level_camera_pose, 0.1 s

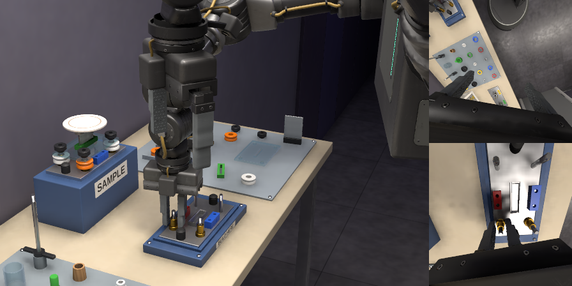R -75 685 1155, 0 100 0, 97 0 -25, 22. L -40 328 748, 0 100 0, 49 0 -87, 110. Camera 728, 1 41 91, 100 -1 0
R481671539500600500597500475022 L490582437500600500549500413110

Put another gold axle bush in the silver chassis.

R481668539500600500597500475028
